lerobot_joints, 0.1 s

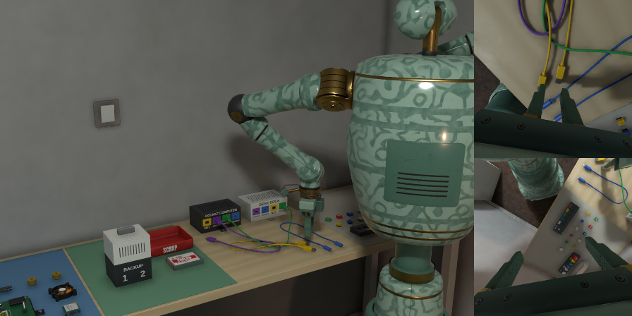R joints 119 1 -109 102 136 -81 115, 344 55 366, 0 0 -100, 0 100 0, 110. L joints 56 73 -122 128 43 -61 7, 166 321 60, 0 -1 -100, 100 -4 0, 26. Torso joints 426. Base. Camera -1538 72 812, 92 27 -28, 27 -96 -1
{"right_j1.pos": 118.8, "right_j2.pos": 0.6, "right_j3.pos": -109.1, "right_j4.pos": 101.8, "right_j5.pos": 135.7, "right_j6.pos": -80.5, "right_j7.pos": 115.4, "right_grip.pos": 100, "left_j1.pos": 55.9, "left_j2.pos": 72.6, "left_j3.pos": -122.2, "left_j4.pos": 128.3, "left_j5.pos": 43.5, "left_j6.pos": -61.4, "left_j7.pos": 7.0, "left_grip.pos": 24, "t1.pos": 426.0, "forward.pos": 0.0, "left.pos": 0.0, "turn_left.pos": 0.0}

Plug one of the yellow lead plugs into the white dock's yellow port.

{"right_j1.pos": 118.7, "right_j2.pos": 0.5, "right_j3.pos": -109.2, "right_j4.pos": 101.7, "right_j5.pos": 135.6, "right_j6.pos": -80.5, "right_j7.pos": 115.3, "right_grip.pos": 100, "left_j1.pos": 51.9, "left_j2.pos": 71.0, "left_j3.pos": -123.2, "left_j4.pos": 126.0, "left_j5.pos": 37.2, "left_j6.pos": -59.2, "left_j7.pos": 8.0, "left_grip.pos": 24, "t1.pos": 426.1, "forward.pos": 0.1, "left.pos": 0.1, "turn_left.pos": 0.0}
